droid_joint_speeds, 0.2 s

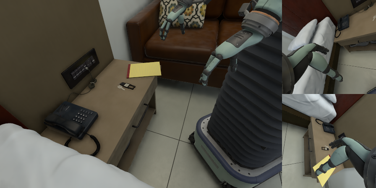R joints -26 46 -5 132 35 -62 47, 286 -338 412, 0 0 -100, 100 0 0, 81, tips 13 -10 103, 18 89 104, 3 90 105. L joints 4 -5 -46 112 1 -104 72, 342 -16 429, 0 0 -100, -100 0 0, 81, tips 13 10 103, 18 -89 104, 3 -89 105. Torso joints 246. Camera 625 206 681, -19 -69 -69, -92 37 -11

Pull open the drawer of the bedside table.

[-0.01, 0.01, 0.01, 0.01, 0.02, 0.00, 0.00, 0.00, 0.000, 0.000, 0.000, 0.000, 0.000, 0.000, 0.000, 0.000, 0.000, 0.00, 0.00, 0.00, -0.01, 0.00, 0.00, 0.00, 0.00, 0.000, 0.000, 0.000, 0.000, 0.000, 0.000, 0.000, 0.000, 0.000, 0.000]
